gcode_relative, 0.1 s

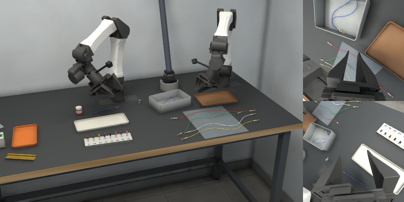R 260 -345 942, 39 55 -74, 75 -66 -10, 75. L 268 53 894, -1 -40 -92, -24 89 -38, 26. Camera 1885 -661 1673, -87 26 -43, 29 96 -2

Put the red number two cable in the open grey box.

T2 G91 G1 X7.7 Y6.5 Z-2.7 A0.7 B4.7 C10.7 S25.8
